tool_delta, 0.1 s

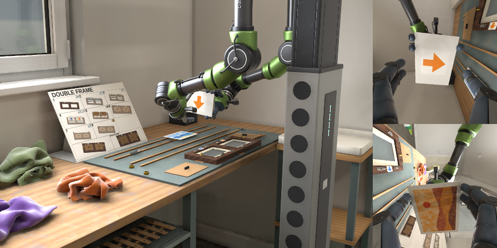R 98 318 1906, -52 -1 -86, 8 -100 -4, 95, tips 0 -56 145, 12 57 146, -12 57 146. L 30 313 1880, 52 1 85, -8 100 4, 114, tips 0 66 145, 12 -65 146, -12 -65 146. Base. Camera 508, 0 21 98, 100 0 0

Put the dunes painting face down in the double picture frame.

R500500500500500500485t500510501i500490501m500491501 L499499520501500501500i500500500m500501500 B500500500
